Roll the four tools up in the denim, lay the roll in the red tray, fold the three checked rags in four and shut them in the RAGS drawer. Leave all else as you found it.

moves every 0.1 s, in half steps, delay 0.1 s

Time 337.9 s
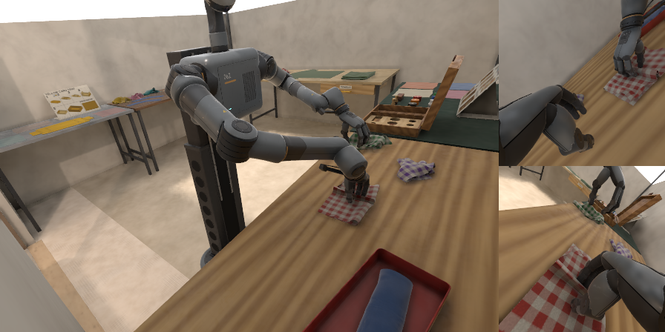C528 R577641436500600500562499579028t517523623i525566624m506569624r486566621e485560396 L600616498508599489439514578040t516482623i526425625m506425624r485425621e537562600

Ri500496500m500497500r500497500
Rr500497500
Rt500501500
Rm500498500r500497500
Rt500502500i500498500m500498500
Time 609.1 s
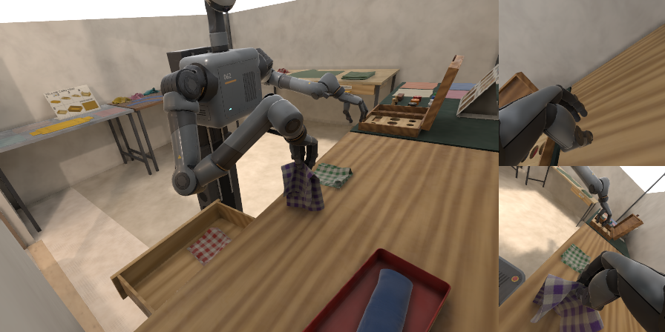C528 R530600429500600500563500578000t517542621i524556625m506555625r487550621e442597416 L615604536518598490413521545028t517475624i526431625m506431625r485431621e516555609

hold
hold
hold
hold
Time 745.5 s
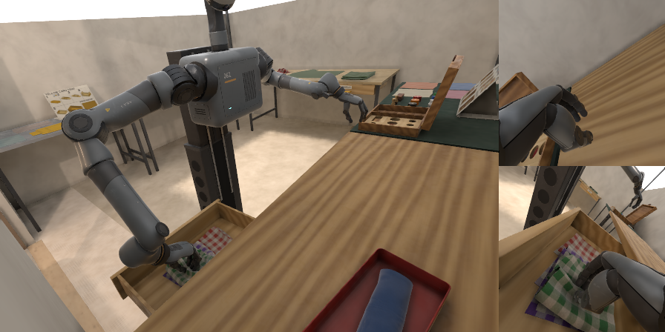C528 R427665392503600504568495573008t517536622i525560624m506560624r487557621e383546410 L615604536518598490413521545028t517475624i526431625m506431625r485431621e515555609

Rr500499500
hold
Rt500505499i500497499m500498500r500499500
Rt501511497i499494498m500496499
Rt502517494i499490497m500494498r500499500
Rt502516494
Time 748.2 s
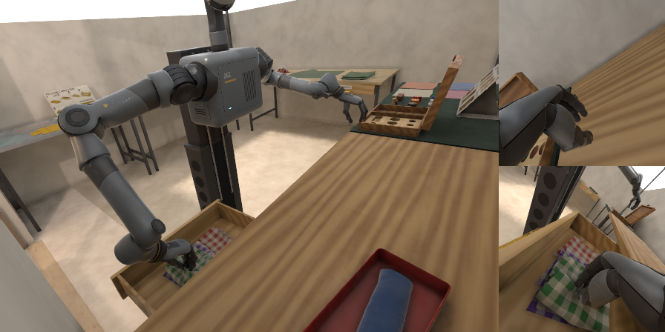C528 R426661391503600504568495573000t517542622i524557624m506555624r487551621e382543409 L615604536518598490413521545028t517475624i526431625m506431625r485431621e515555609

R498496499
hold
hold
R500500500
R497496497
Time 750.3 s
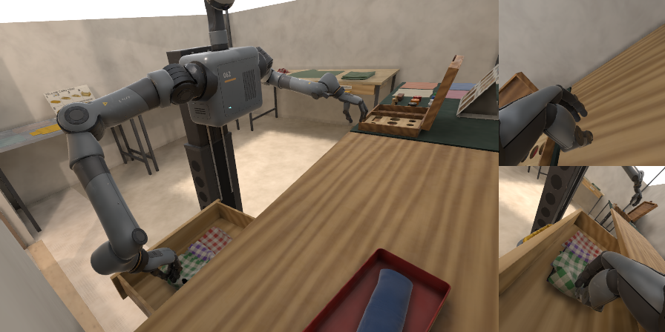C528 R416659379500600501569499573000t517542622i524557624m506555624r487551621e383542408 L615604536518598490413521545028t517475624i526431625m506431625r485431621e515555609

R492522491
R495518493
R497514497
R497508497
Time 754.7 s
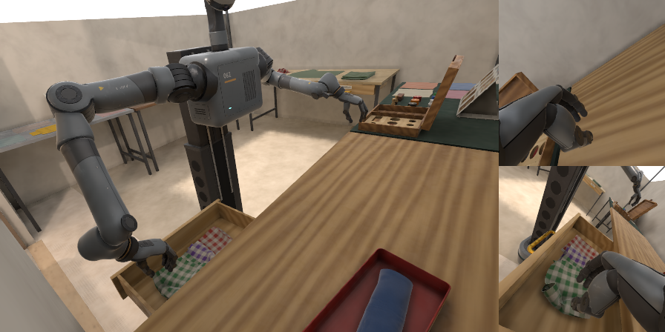C528 R413647379498600498570503571028t516524624i526569625m506569625r485569621e383528407 L615604536518598490413521545028t517475624i526431625m506431625r485431621e515555609

R507476511504502498500e495480509
R503488505
hold
hold
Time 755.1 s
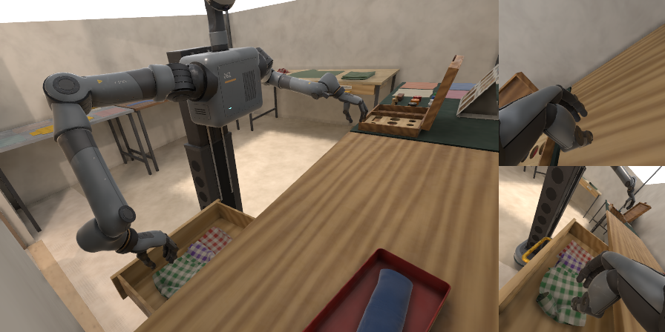C528 R414642381500600500571500571028t516524624i526569625m506569625r485569621e382523408 L615604536518598490413521545028t517475624i526431625m506431625r485431621e515555609

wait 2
R502502504500508500500t500506500i499494500m500495500r500495500e490504512
R504502508500516500500e476514529
R504502514500524500500i499494500m500494500r500495500e453534565
R503504515499532502500t500505500i499494500m500494500r500495500e442550590
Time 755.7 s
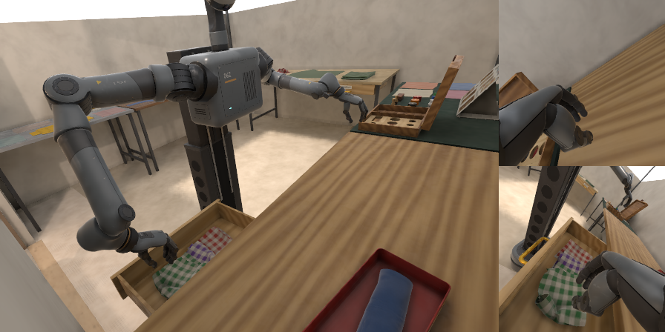C528 R415642382499600500575500566020t516528624i525565625m506565625r486566621e380525411 L615604536518598490413521545028t517475624i526431625m506431625r485431621e515555609

R503504515497536503500t500504500r500495500e451556595
R504504517497536503500t501502499i500497499m500499499e464546590
R506504518497534503500t501508498i500494498m500497499e473544587
R506506515497534503500t500501500i500500499m500499500e482542584
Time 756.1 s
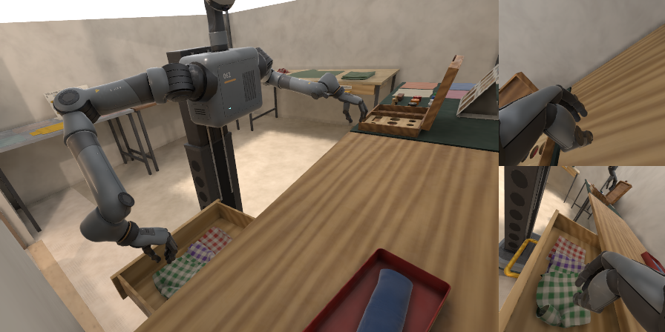C528 R416643386498600500589502546010t517533624i525559625m506559625r486560621e370536430 L615604536518598490413521545028t517475624i526431625m506431625r485431621e515555609

R503506515497536503500i500501501e490540578
R503506515499536504500m500501500e495536574
R503508518499536507500e502540572
R504512517499536507500e506538570
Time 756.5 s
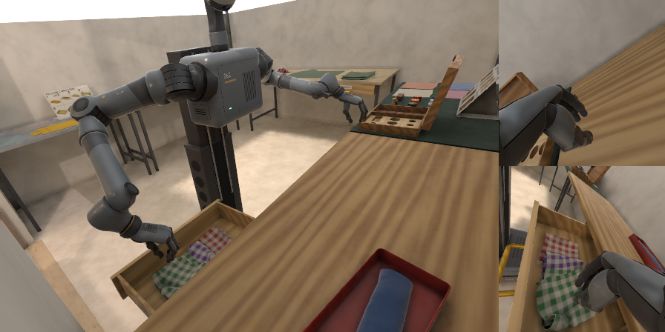C528 R416644389495600499598505521008t517535623i525559625m506559624r486559621e367544447 L615604536518598490413521545028t517475624i526431625m506431625r485431621e515555609

R503516518499536507500e508530565
R501518517499536507500e511526559
R500520516501536508500e513526553
R500522516501536508500e515524547
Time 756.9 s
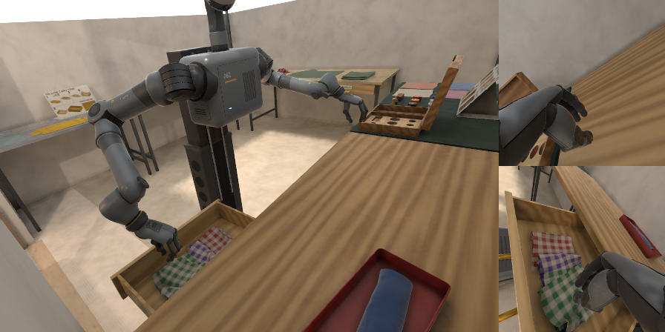C528 R417646393489599501599511494008t517534623i525559625m506559624r486559621e369552461 L615604536518598490413521545028t517475624i526431625m506431625r485431621e515555609

R501524514501534508500e520530548
R500524513502530507500e528542550
R498524509502528507500e535548548
R496524507502526507500e539548544
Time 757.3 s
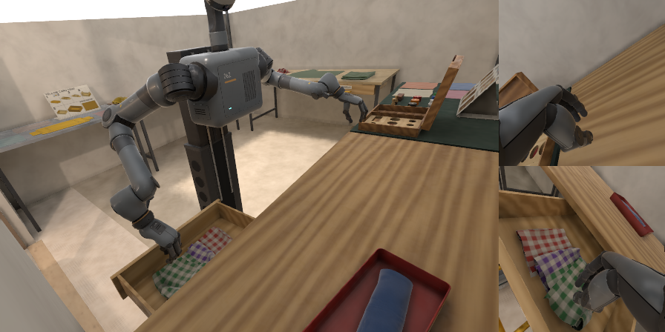C528 R417651396484599506594517469008t517534623i525559625m506559624r486559621e373559471 L615604536518598490413521545028t517475624i526431625m506431625r485431621e515555609

R498528506502524507500e543550539
R496530507502522507500e544548532
R496530505503520505500e534536521
R497530503503516505500e525526511
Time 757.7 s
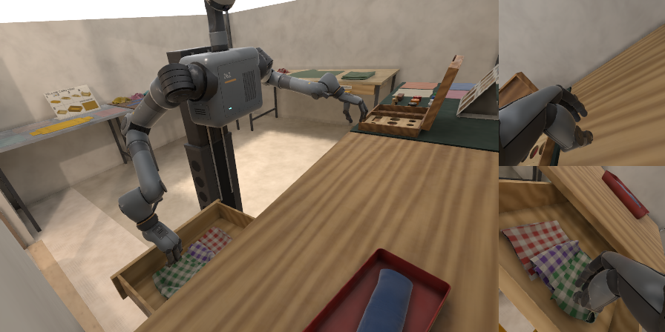C528 R416656398480597511585522453008t517534623i525559625m506559624r486559621e382569480 L615604536518598490413521545028t517475624i526431625m506431625r485431621e515555609

R497528503502512504500
R499520502500508503500
R497512500502504501500
R500506500502502501500
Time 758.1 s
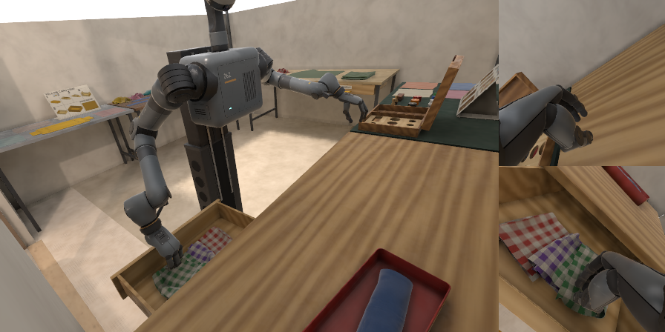C528 R415661399479597515580526445008t517534623i525559625m506559624r486559621e387574482 L615604536518598490413521545028t517475624i526431625m506431625r485431621e515555609

hold
hold
R495502496503500497500
R490502494507502495500
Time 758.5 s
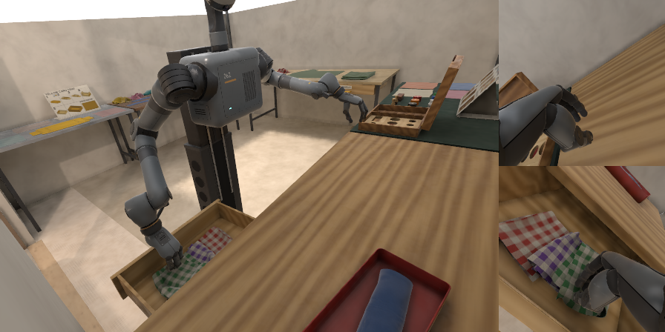C528 R415662399478596515579527445008t517534623i525559625m506559624r486559621e387574481 L615604536518598490413521545028t517475624i526431625m506431625r485431621e515555609

R483502489511504493500
R480504486512504492500
R481504482509504492500
R483502483507502495500
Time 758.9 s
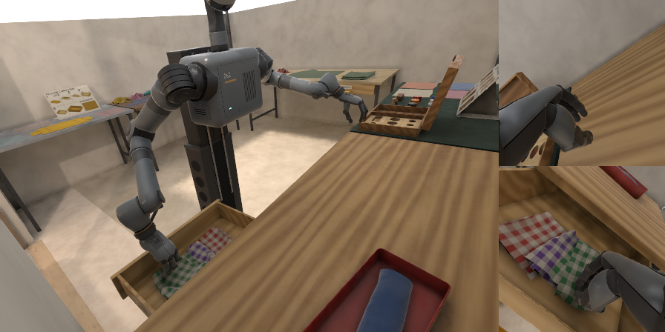C528 R413662397483596521579527445008t517534623i525559625m506559624r486559621e384574476 L615604536518598490413521545028t517475624i526431625m506431625r485431621e515555609

R484502481
R486504483501500498500
R486504483501502498500
R484504481
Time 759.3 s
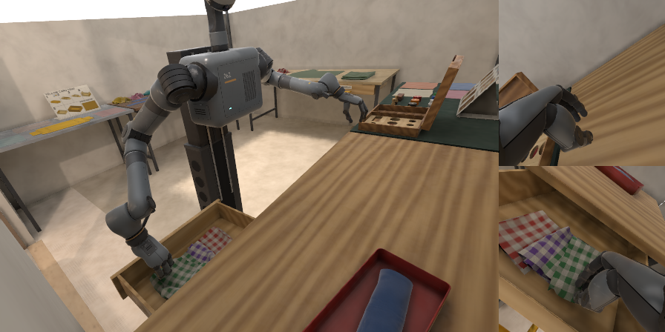C528 R409662393486596526579526445008t517534623i525559625m506559624r486559621e383574472 L615604536518598490413521545028t517475624i526431625m506431625r485431621e515555609

R486504483501500498500
R486506483
R487506481
R487508481
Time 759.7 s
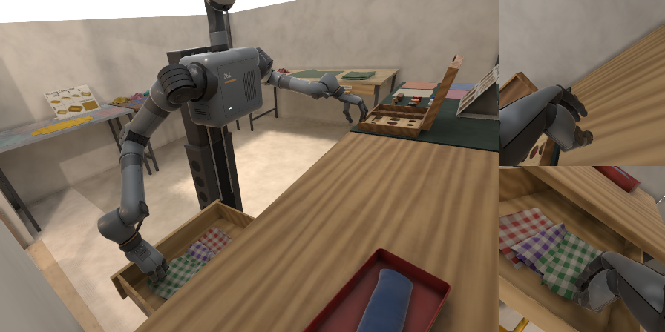C528 R406663389487596527579526444008t517534623i525559625m506559624r486559621e382575468 L615604536518598490413521545028t517475624i526431625m506431625r485431621e515555609

R487510481
R486510483
R488508487
R493506489
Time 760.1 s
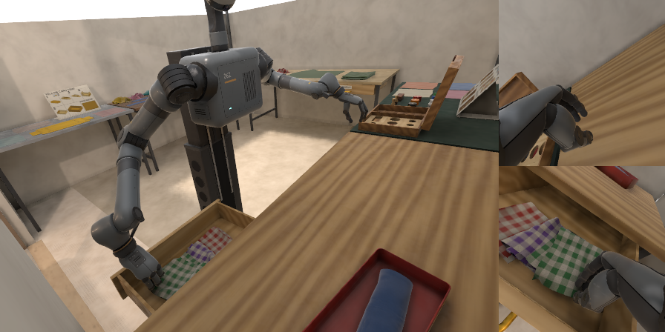C528 R403664385487596527579526444008t517534623i525559625m506559624r486559621e382576464 L615604536518598490413521545028t517475624i526431625m506431625r485431621e515555609

hold
hold
hold
R497498500499500502500
R498490499
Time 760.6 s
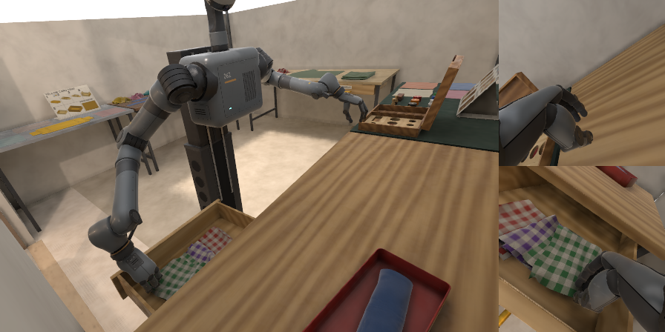C528 R402665384487596526579526444008t517534623i525559625m506559624r486559621e382576462 L615604536518598490413521545028t517475624i526431625m506431625r485431621e515555609

R497480497494498500500
R497472497492498501500
R498466499492498501500
R497462500491498498500
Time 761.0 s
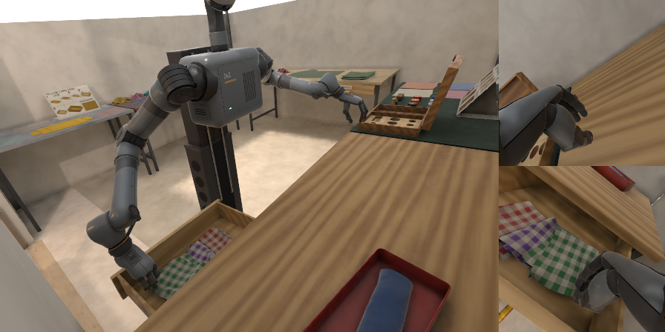C528 R402662383486596523579525444008t517534623i525559625m506559624r486559621e381574465 L615604536518598490413521545028t517475624i526431625m506431625r485431621e515555609

R497460500488498495500
R497458503488500495500e507498538
R495456506487500494500e521510544
R495454506485498493500e525512545
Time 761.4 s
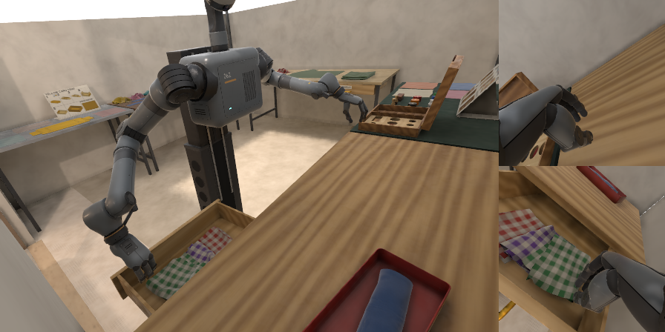C528 R401652383488598515580518443008t517534623i525559625m506559624r486559621e381572471 L615604536518598490413521545028t517475624i526431625m506431625r485431621e515555609

R496462505486498491500e523510535
R496472505490500494500e518508525
R496486502495500496500e510504513
hold
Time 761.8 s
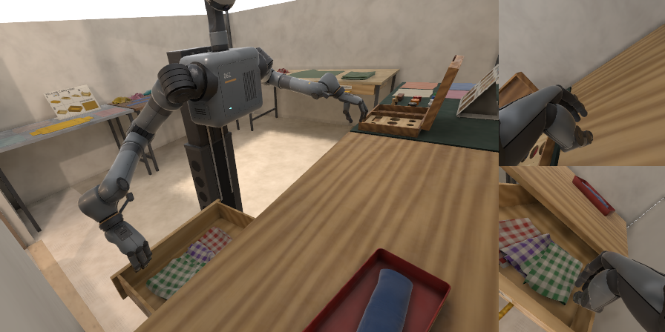C528 R401643384493600505581508443008t517534623i525559625m506559624r486559621e386574479 L615604536518598490413521545028t517475624i526431625m506431625r485431621e515555609

hold
hold
hold
hold
R494500513498496499500t500495500i501506499m500505500r500505500
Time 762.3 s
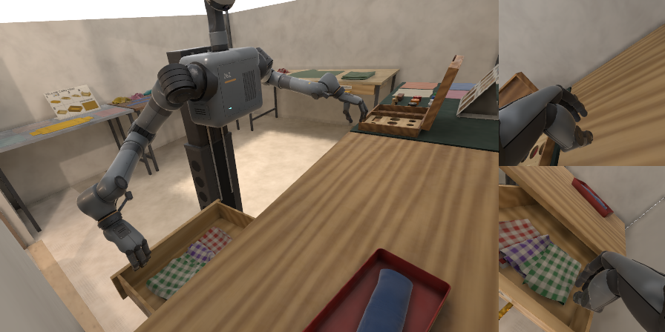C528 R400642384494600504582507443008t517534623i525559625m506559624r486559621e386574479 L615604536518598490413521545028t517475624i526431625m506431625r485431621e515555609

R485496530497492495500t500490500i501510499m500510500r499510500
R474492549495488490500i501509500
R470492561493484489500
R471496565492484488500
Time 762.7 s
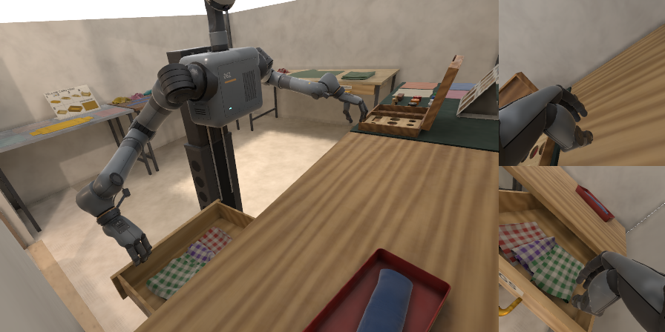C528 R398641390498600502585503447025t517526624i525567624m506567624r486568621e386571484 L615604536518598490413521545028t517475624i526431625m506431625r485431621e515555609

R474498565493486486500
R478500563494490485500
R484502560493494484500
R489508559493496484500
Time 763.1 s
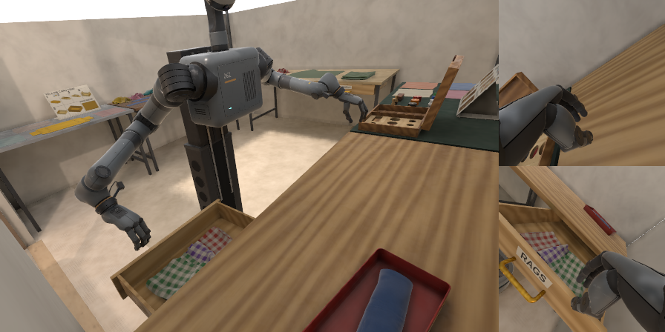C528 R393640402506600496589493456028t517525623i525569625m506569624r485569621e389567493 L615604536518598490413521545028t517475624i526431625m506431625r485431621e515555609

R494514560494498482500
R495526561493500481500e519496524
R498540561491502479500e516498519
R501548558491504479500e511500509
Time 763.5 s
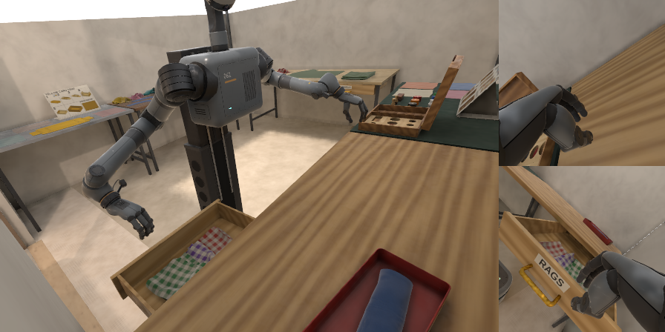C528 R391642416521597490588477458028t517524623i525569625m506569624r485569621e394566500 L615604536518598490413521545028t517475624i526431625m506431625r485431621e515555609

R506550552490504478500e504502501
R512548544490506478500e501506496
R517546535490508478500e502510494
R518544528490514478500e504514493
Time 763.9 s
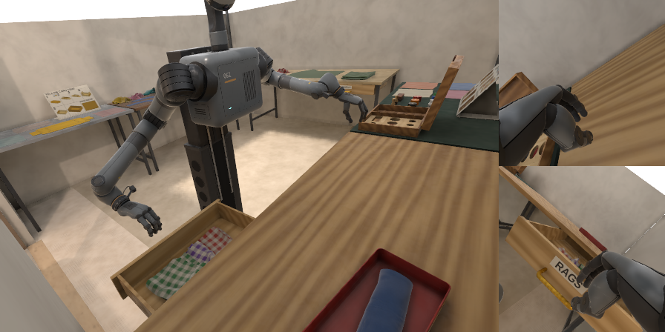C528 R393652428536591481581459458028t517524623i525569625m506569624r485569621e395567501 L615604536518598490413521545028t517475624i526431625m506431625r485431621e515555609

R519544524488518480500e506518492
R519540518489518483500e505516491
R517534511490516487500e500514487
R515530504493512489500e497512485
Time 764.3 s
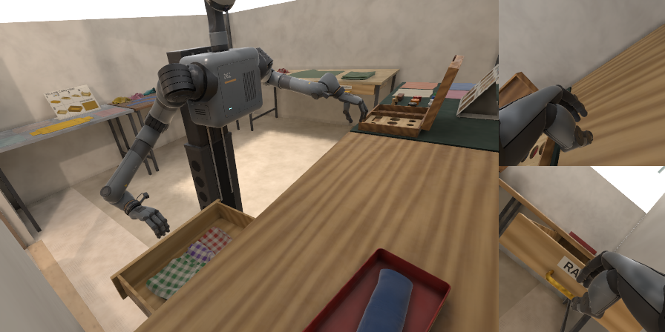C528 R398660433546583468568444453028t517524623i525569625m506569624r485569621e396570499 L615604536518598490413521545028t517475624i526431625m506431625r485431621e515555609

R516526500494510492500e496510486
R515520497497506495500e496506489
R508514496500504497500e495502493
R504508498e497500497
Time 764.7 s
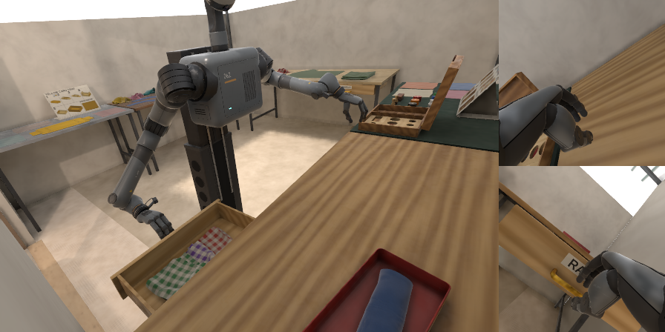C528 R401665433549578461561438451028t517524623i525569625m506569624r485569621e396573496 L615604536518598490413521545028t517475624i526431625m506431625r485431621e515555609

Re500498500
hold
hold
R504508495
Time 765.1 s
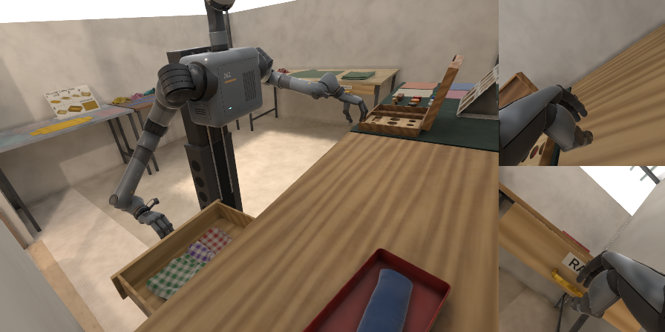C528 R401666432549578461560437450028t517524623i525569625m506569624r485569621e395573495 L615604536518598490413521545028t517475624i526431625m506431625r485431621e515555609

R509514492
R511518491
R509518492
R509518492
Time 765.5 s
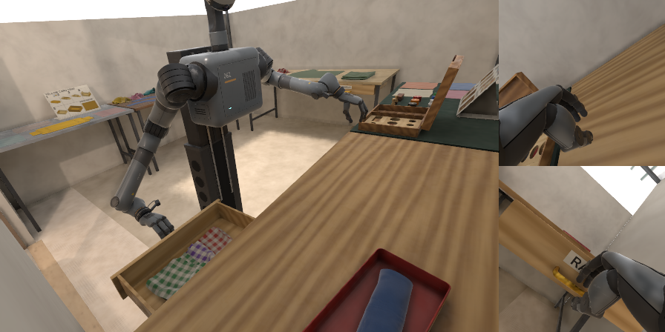C528 R403668431549578461560437450028t517524623i525569625m506569624r485569621e396574494 L615604536518598490413521545028t517475624i526431625m506431625r485431621e515555609

R509516492
R505510494
R501506498
hold
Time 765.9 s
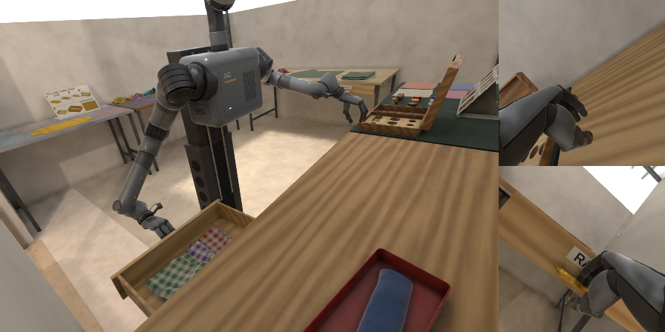C528 R405671430549578461560437450028t517524623i525569625m506569624r485569621e397576492 L615604536518598490413521545028t517475624i526431625m506431625r485431621e515555609

hold
Rt500503500i500497500m500498500r500497500
Rt500505500i500495500m500496500r500495500
Rt500505500i499495500m500496500r500495500
Rt500504500i499494500m500496500r500495500
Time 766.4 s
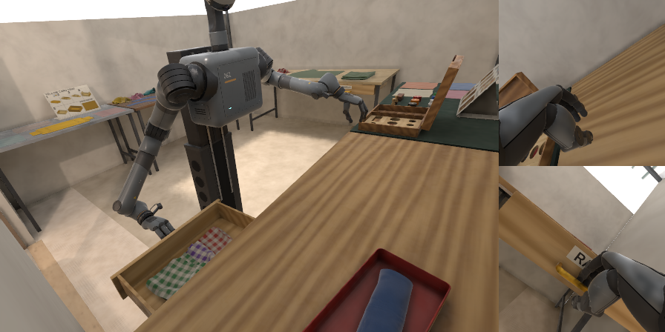C528 R405671430549578461560437450024t517527623i525566625m506567624r486567621e397576492 L615604536518598490413521545028t517475624i526431625m506431625r485431621e515555609

Rt500504500i499494500m500496500r500495500
Rt500504500i499494500m500496500r500495500
Rt500504500i499494500m500496500r500500499
Rt500504500i500499499m500495500r500501499
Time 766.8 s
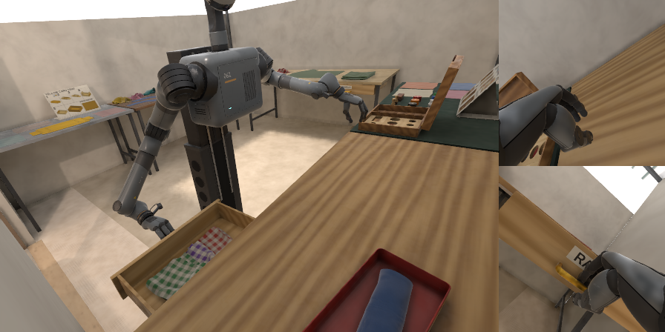C528 R405671430549578461560437451012t517533623i525559625m506562624r486562622e397576492 L615604536518598490413521545028t517475624i526431625m506431625r485431621e515555609

Rt500504500i500500499m500495500
Rt500504500m500501500
Rt500504500m500501500
Rt500504500
Rt500504500
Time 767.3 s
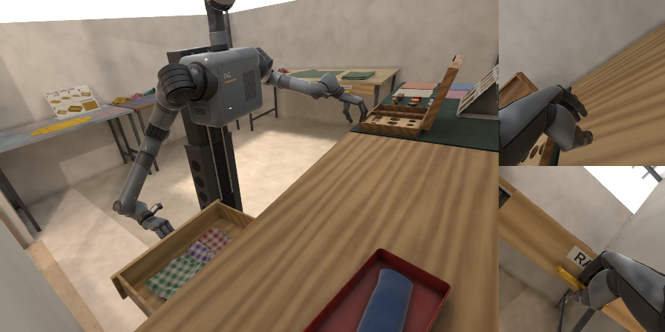C528 R405671430549578461560438450006t517537624i525560625m506560625r486563621e397577492 L615604536518598490413521545028t517475624i526431625m506431625r485431621e515555609

Rt500503499i500497499m500498499
Rt502515493i499489496m500494497r500498499
Rt504528486i499482493m500490496r500496499
Rt505533481i498479491m500489495r500495499
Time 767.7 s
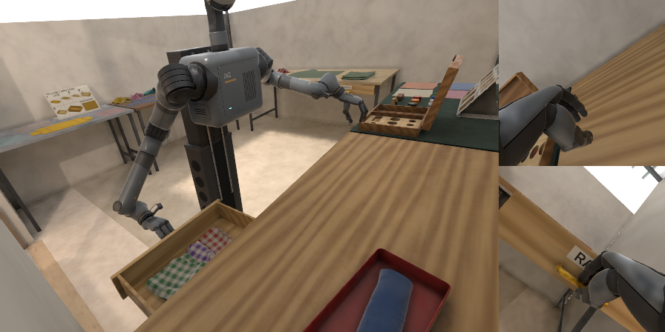C528 R405671430549578461560438450000t517542622i525558624m506559624r486563620e397577492 L615604536518598490413521545028t517475624i526431625m506431625r485431621e515555609

Rt505531482
Rt506530483r500495498
Rt506528484r500495498
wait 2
R504494495
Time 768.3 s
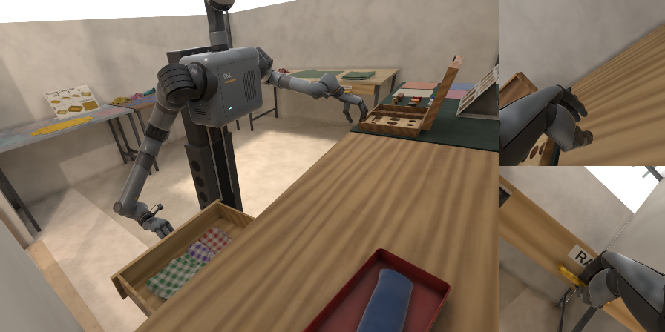C528 R405672429549578461560438450000t516545621i524556624m506555623r486561620e397577492 L615604536518598490413521545028t517475624i526431625m506431625r485431621e515555609

R512494489
R524492478m500495498
R536492470t506529484i499485493m500495498r500498500
R545492462497500497500t506531483m500496498e503500503
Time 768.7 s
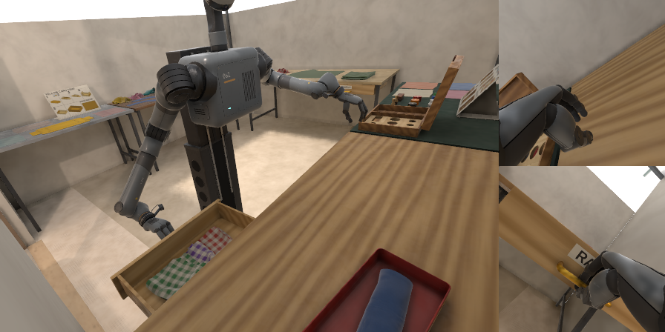C528 R407672428548579461560438450000t516543622i524551622m506552622r486557619e397577492 L614603536519598490413521545028t517475624i526431625m506431625r485431621e515555609

R548492459i499487493e502500501 L504506501502498501500
R548492459i499486493m500496498r500499500e503502503
R546492460e503502500 L502504501500500500500
R545490462r500499500e495498496
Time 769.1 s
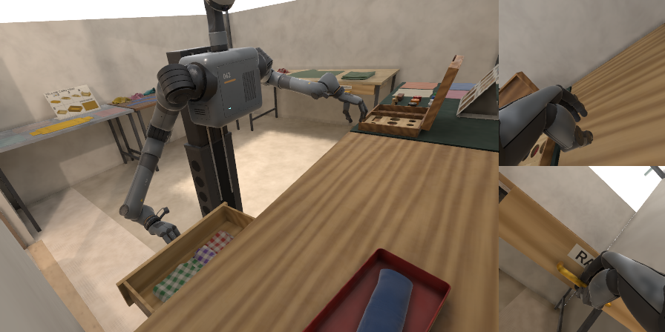C528 R415672421548578461560438450000t516544622i524551622m506552622r487556619e398578492 L615604537518598491413520544028t517475624i526431625m506431625r485431621e515555609

R542490462r500499500e494498495 L501504498
R542492462e491500492 L503504497
R542492462r500498500e494500492
R542490462e498502493
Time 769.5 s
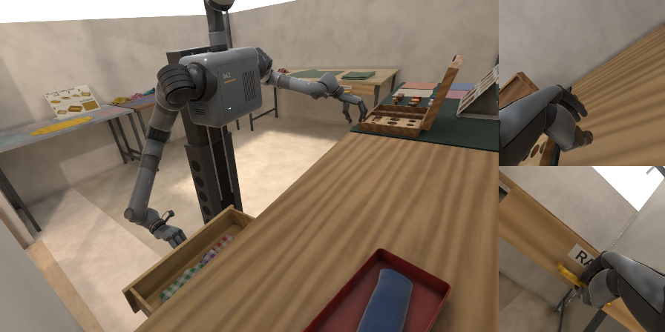C528 R422673416548578461560438450000t516544622i524551622m506552622r487555619e397578491 L614604537518598490413521545028t517475624i526431625m506431625r485431621e515555609

R542490462497500497500e501506493
R544490464r500498500
R542490462
R542490462
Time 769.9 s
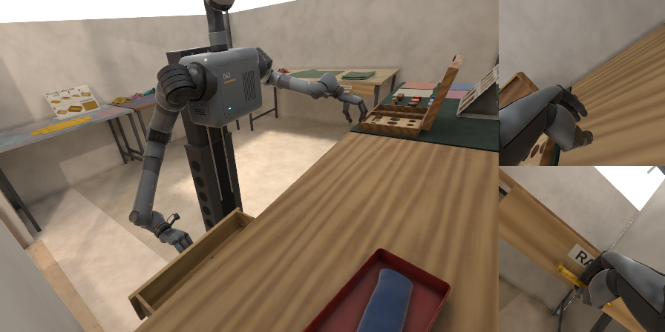C528 R429673410549578460560437450000t516543622i524551622m506552622r487554620e398580489 L614604537518598490413521545028t517475624i526431625m506431625r485431621e515555609

R542490462r500497499
R542490462
R541490464
R541490464e497506485
